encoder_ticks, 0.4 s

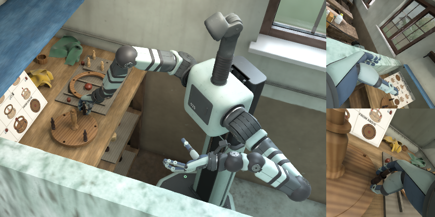R joints 119 6 -22 113 12 21 71, 453 -444 49, 24 5 -97, 24 -97 1, 30, tips 12 18 105, 20 60 105, 5 61 106, -8 34 55. L joints 151 103 64 141 36 1 33, 421 217 446, 34 -93 10, -92 -31 25, 81, tips 13 10 103, 18 -89 104, 3 -89 105, -11 -90 102. Torso joints 757. Base. Camera 1026 869 1553, -44 -54 -72, -83 55 9
3402,2113,1800,3337,2190,2292,2857,30,12,18,105,20,60,105,5,61,106,-8,34,55,3764,3225,2779,3657,2459,2054,2424,81,13,10,103,18,-89,104,3,-89,105,-11,-90,102,757,0,0,2048

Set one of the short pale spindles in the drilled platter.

3472,2106,1781,3379,2177,2273,2826,30,12,18,105,20,59,105,5,61,106,-8,34,54,3764,3226,2780,3657,2459,2054,2424,81,13,10,103,18,-89,104,3,-89,105,-11,-90,102,757,0,0,2048
